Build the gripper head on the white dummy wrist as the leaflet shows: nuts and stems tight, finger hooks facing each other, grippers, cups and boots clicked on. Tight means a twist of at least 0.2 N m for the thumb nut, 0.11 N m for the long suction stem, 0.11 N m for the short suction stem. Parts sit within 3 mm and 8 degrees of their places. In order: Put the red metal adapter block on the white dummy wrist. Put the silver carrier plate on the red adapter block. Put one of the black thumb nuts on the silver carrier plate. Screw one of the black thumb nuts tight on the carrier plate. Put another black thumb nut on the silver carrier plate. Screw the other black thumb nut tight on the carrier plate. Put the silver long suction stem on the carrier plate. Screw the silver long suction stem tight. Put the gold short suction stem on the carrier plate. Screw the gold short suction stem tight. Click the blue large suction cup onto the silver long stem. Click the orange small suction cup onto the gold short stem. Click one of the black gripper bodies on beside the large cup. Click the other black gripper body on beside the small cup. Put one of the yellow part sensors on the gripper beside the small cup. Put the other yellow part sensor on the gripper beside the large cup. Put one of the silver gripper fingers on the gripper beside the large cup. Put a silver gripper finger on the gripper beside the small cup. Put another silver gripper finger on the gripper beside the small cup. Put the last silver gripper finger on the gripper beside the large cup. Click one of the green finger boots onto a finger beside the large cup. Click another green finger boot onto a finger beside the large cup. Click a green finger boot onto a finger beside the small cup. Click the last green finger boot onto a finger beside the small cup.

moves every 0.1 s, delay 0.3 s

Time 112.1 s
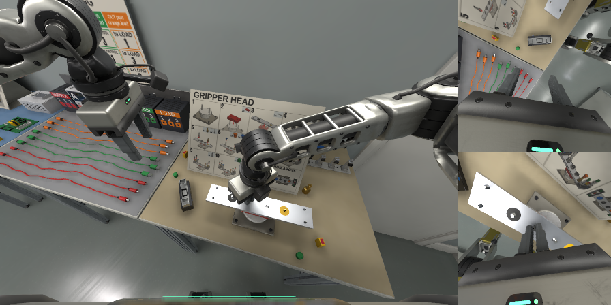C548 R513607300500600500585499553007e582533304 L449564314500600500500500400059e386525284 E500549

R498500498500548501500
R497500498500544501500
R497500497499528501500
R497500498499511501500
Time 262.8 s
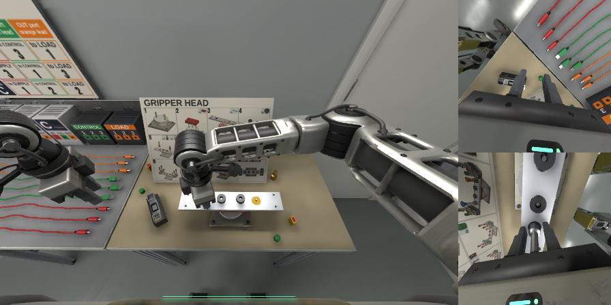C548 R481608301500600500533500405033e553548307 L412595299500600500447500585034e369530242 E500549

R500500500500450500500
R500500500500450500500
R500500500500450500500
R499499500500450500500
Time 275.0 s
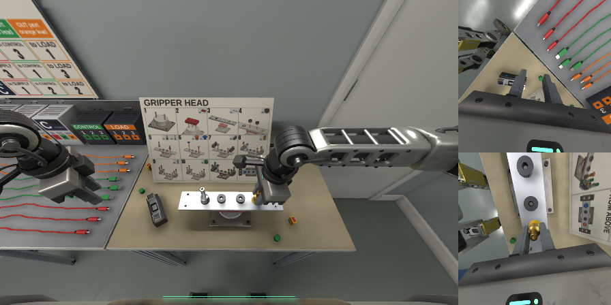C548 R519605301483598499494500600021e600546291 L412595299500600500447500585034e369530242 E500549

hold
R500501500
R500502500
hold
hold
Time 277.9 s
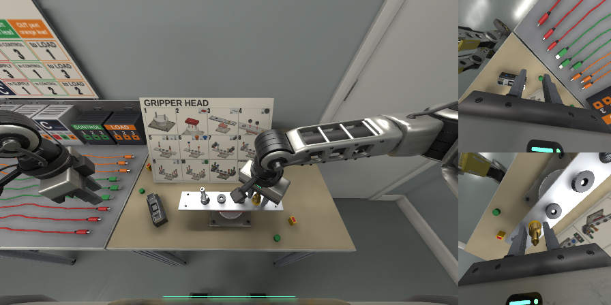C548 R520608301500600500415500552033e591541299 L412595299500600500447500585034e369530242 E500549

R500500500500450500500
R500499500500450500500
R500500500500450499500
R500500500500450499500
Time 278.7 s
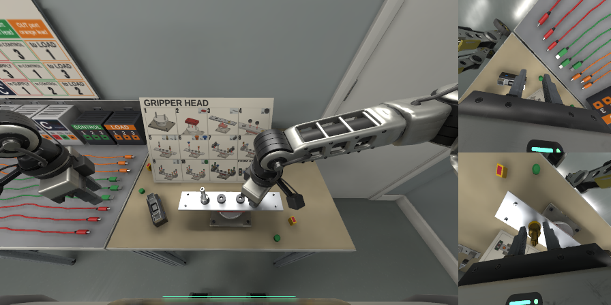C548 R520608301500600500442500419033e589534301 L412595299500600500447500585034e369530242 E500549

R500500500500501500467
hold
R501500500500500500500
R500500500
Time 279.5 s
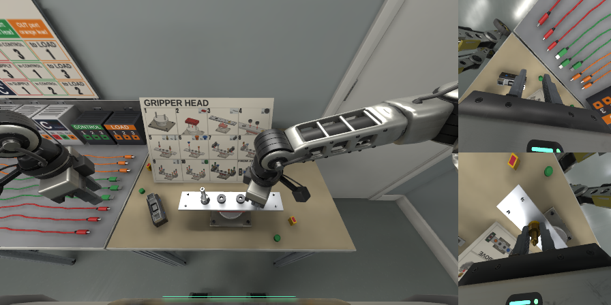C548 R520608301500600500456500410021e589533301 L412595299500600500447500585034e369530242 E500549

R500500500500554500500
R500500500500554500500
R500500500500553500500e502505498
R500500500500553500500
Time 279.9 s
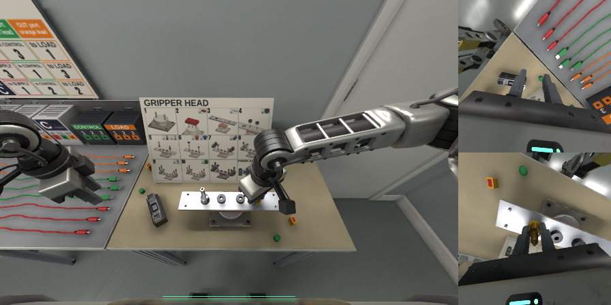C548 R519608301500600500412500453021e590536300 L412595299500600500447500585034e369530242 E500549

R500500500500553500500
R500500500500554500500
R500500500500554500500
R500500500500553500500
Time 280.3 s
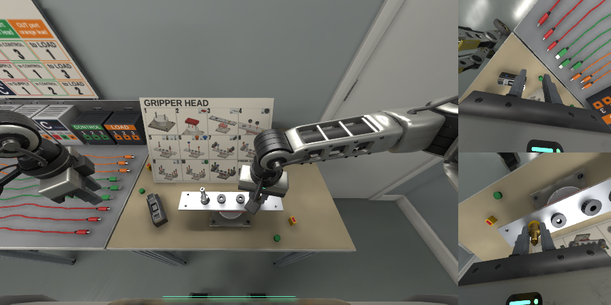C548 R519608301500600500405500531021e590539300 L412595299500600500447500585034e369530242 E500549

R500500500500553500500
R500500500500554500500e501506498
R500500500500554500500
R500500500500553500500
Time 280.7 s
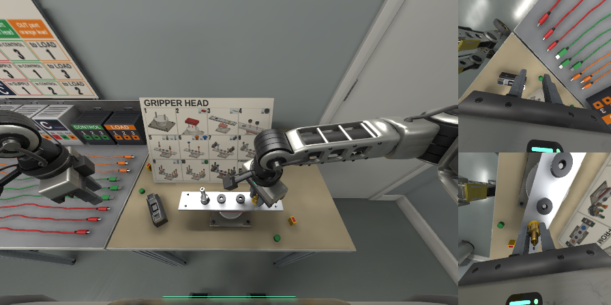C548 R519608301500600500456500590021e591544298 L412595299500600500447500585034e369530242 E500549

R500500500500553500500
R500500500500553500500
R500500500500553500500
R500500500500554500500
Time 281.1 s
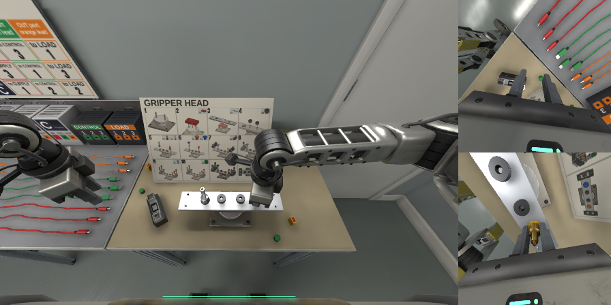C548 R519608301500600500534500594021e591547297 L412595299500600500447500585034e369530242 E500549

R500500500500554500500
R500500500500553500500e500508497
R500500500500553500500
R500500500500553500500
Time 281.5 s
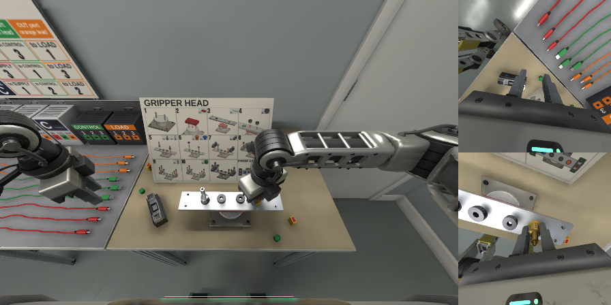C548 R519608301500600500591500541021e592552295 L412595299500600500447500585034e369530242 E500549

R500500500500554500500
R500500500500554500500
R500500500500553500500
R500500500500553500500e498509496
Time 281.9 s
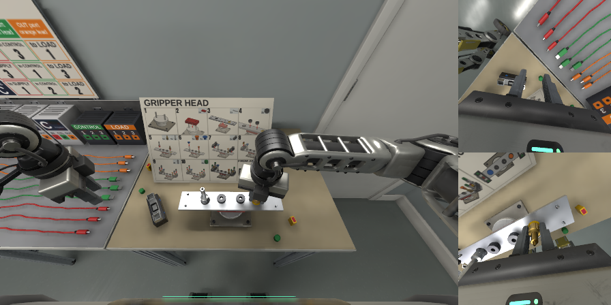C548 R519608301500600500593500463021e591556294 L412595299500600500447500585034e369530242 E500549

R500500500500541500500
R500500500500520500500
hold
hold
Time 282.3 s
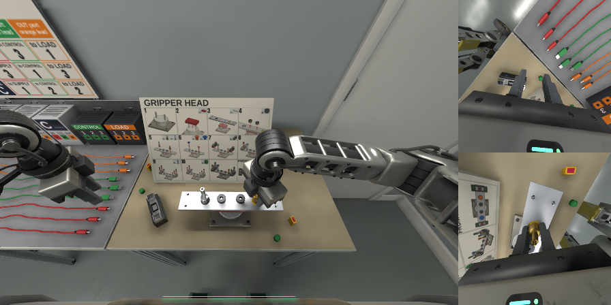C548 R519608301500600500538500407021e591561292 L412595299500600500447500585034e369530242 E500549

R500500500500500500515
R500500500500500500512
hold
hold
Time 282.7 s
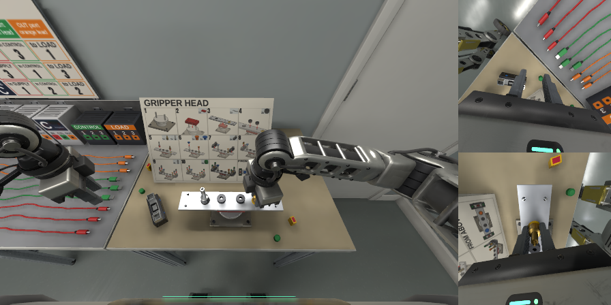C548 R519608301500600500521500402021e591562291 L412595299500600500447500585034e369530242 E500549

R500500500500496500500
R500500500500477500500
R500500500500457500500
R500500500500447500500
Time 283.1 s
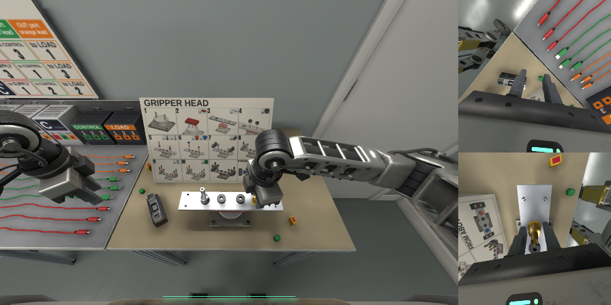C548 R519608301500600500521500402033e591562291 L412595299500600500447500585034e369530242 E500549

R500500500500446500500
R501500500500446500500
R501500500500445500500
R500500500500445500500e501485506
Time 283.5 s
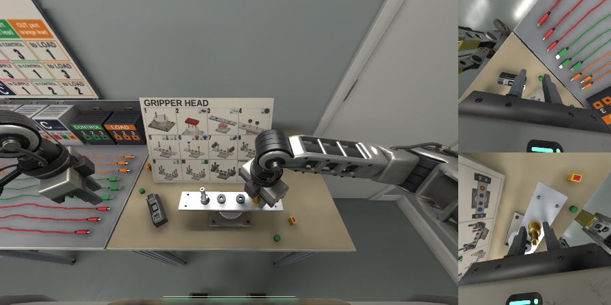C548 R519608301500600500568500427033e591559293 L412595299500600500447500585034e369530242 E500549

R500500500500445500500
R500500500500445500500
R500500500500445500500
R500500500500445500500
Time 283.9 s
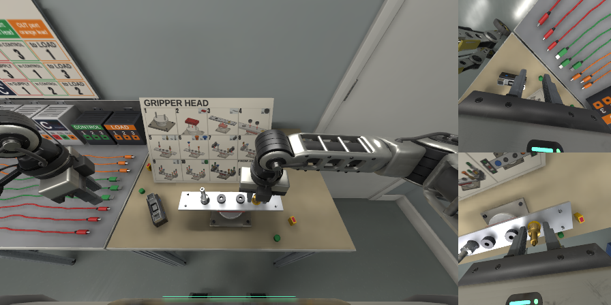C548 R520608301500600500600500500033e591554295 L412595299500600500447500585034e369530242 E500549

R500500500500446500500
R500500500500446500500
R500500500500445500500
R500500500500445500500
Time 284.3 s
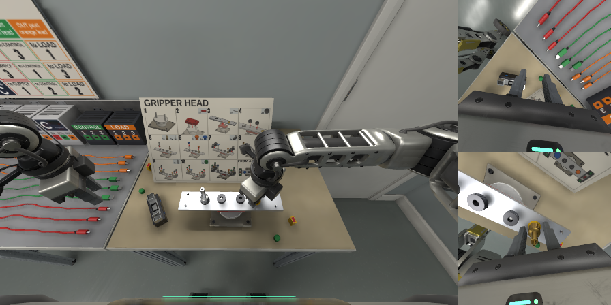C548 R520608301500600500568500573033e592549297 L412595299500600500447500585034e369530242 E500549

R500500500500445500500
R499500500499445500500e498488504
R500500500500445500500
R500500500500445500500
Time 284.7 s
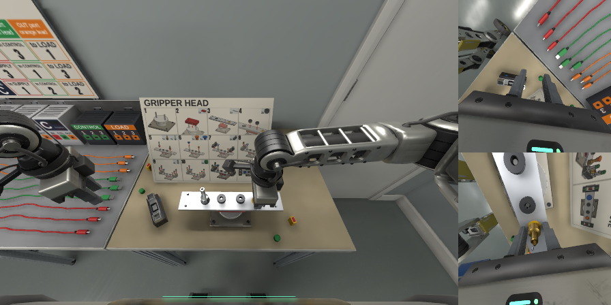C548 R520608301500600500493500600033e591545298 L412595299500600500447500585034e369530242 E500549

R500500500500446500500
R500499500500446500500
R500500500500445500500
R500500500500445500500
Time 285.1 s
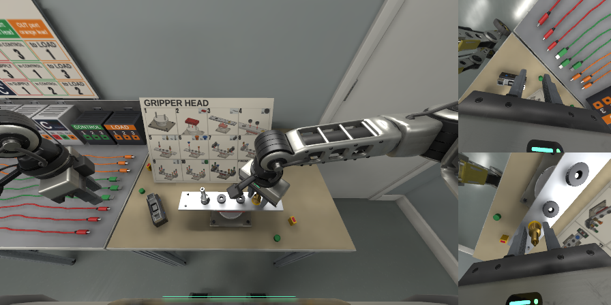C548 R520608301500600500422500562033e591541299 L412595299500600500447500585034e369530242 E500549

R500500500500445500500
R500500500500445500500e496488503
R500500500500445500500
R500499500500445500500
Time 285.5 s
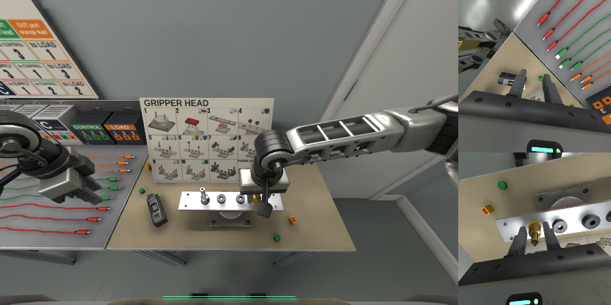C548 R520608301500600500401500485033e590538300 L412595299500600500447500585034e369530242 E500549

R500500500500449500500
R500500500500468499500
hold
hold
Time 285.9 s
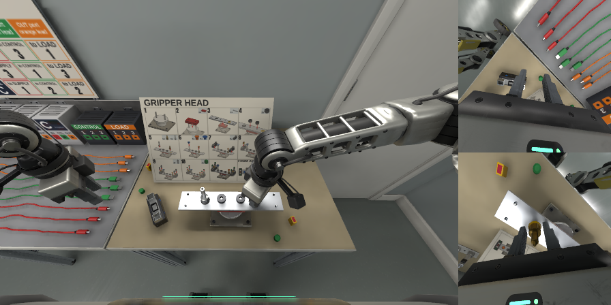C548 R520608301500600500444500417033e589533301 L412595299500600500447500585034e369530242 E500549

R500500500500500500467
hold
hold
hold
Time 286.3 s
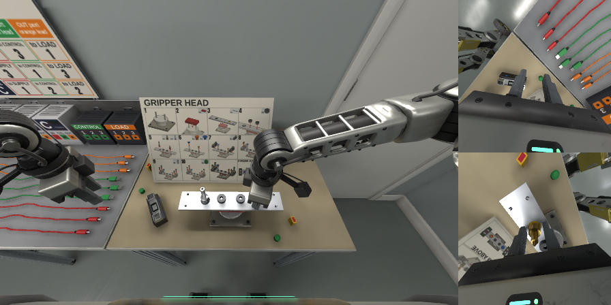C548 R520608301500600500469500405033e589532301 L412595299500600500447500585034e369530242 E500549

R500500500500504501500
R500500500500524501500
R500500500500544500500
R500500500500553500500
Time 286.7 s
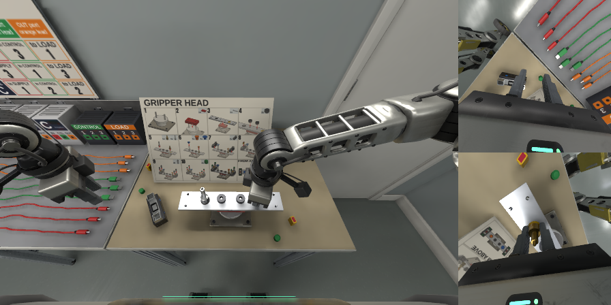C548 R520608301500600500470500405021e588532301 L412595299500600500447500585034e369530242 E500549

R500500500500555500500
R500500500500556500500
R500500500500556500500e501506498
R500500500500556500500
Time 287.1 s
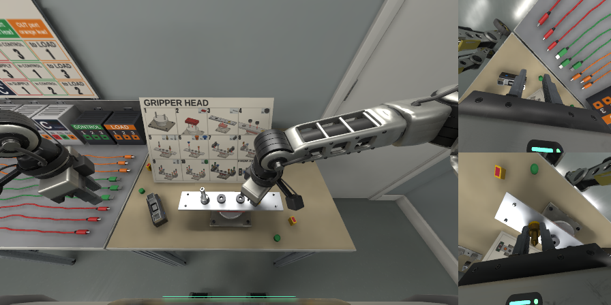C548 R520608301500600500425500434021e590535301 L412595299500600500447500585034e369530242 E500549

R500500500500556500500
R500500500500555500500
R500500500500555500500
R501500500500556500500
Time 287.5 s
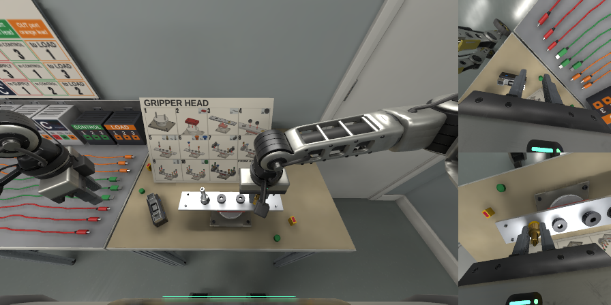C548 R519608301500600500401500512021e590538300 L412595299500600500447500585034e369530242 E500549

R501500500500556500500
R501500500500556500500e501506498
R501500500500556500500
R501500500500555500500
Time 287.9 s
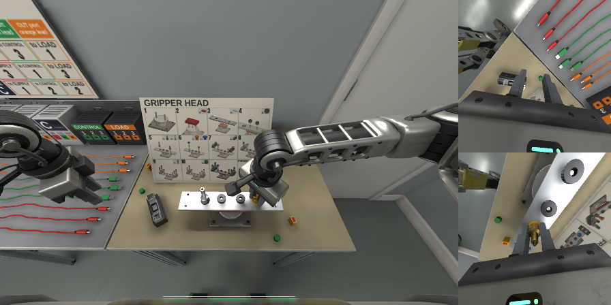C548 R519608301500600500442500582021e591543299 L412595299500600500447500585034e369530242 E500549

R501500500500555500500
R501500500500556500500
R501500500500556500500
R501500500500555500500
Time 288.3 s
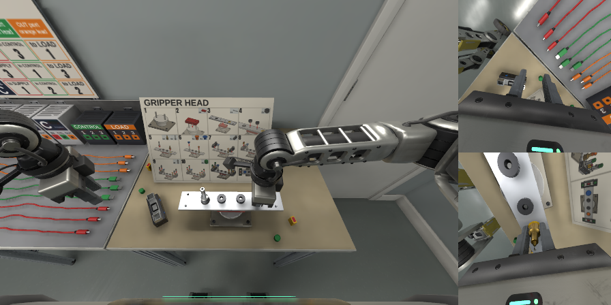C548 R519608301500600500522500598021e591546297 L412595299500600500447500585034e369530242 E500549

R501500500500556500500
R501500500500556500500e500508496
R500501500500555500500
R500501500500555500500
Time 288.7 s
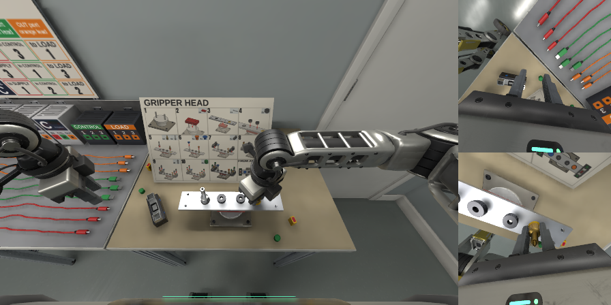C548 R519608301500600500587500550021e592551296 L412595299500600500447500585034e369530242 E500549

R500501500500556500500
R500501500500556500500
R500501500500556500500
R500501500500555500500e499510496
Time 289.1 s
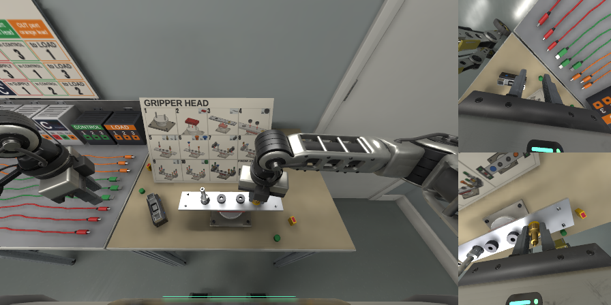C548 R519608301500600500595500469021e591556294 L412595299500600500447500584034e369530242 E500549

R500501500500551500500
R500500500500532500500
R500500500500512500500
hold
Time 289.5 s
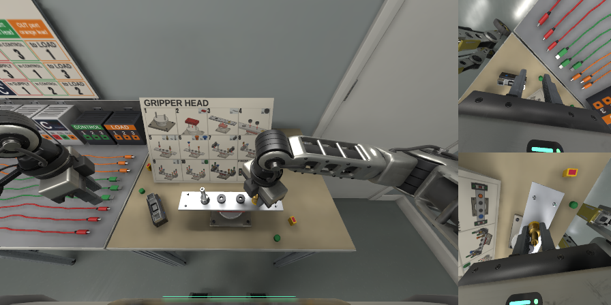C548 R520608301500600500541500409021e591561292 L412595299500600500447500585034e369530242 E500549

hold
R500500500500500500514
R500500500500500500512
hold
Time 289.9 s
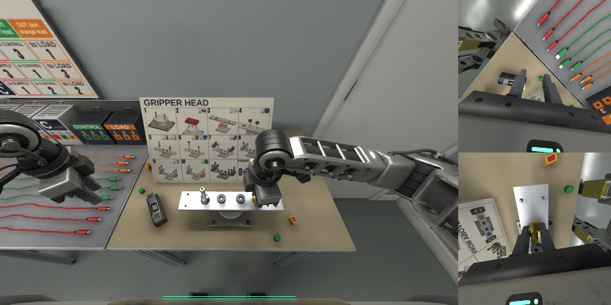C548 R520608301500600500513500401021e590563291 L412595299500600500447500585034e369530242 E500549

hold
R500500500500496500500
R500500500500477500500
R500500500500457500500
